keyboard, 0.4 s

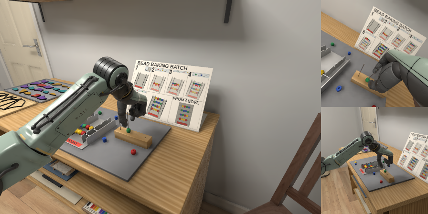R -121 339 562, -15 99 8, 46 -1 89, 16, tips 19 32 149, 20 81 150, 8 52 89, -13 49 79. Base. Camera 1208, 0 45 89, 100 -1 0

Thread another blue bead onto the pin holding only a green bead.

> a47 r66 w13
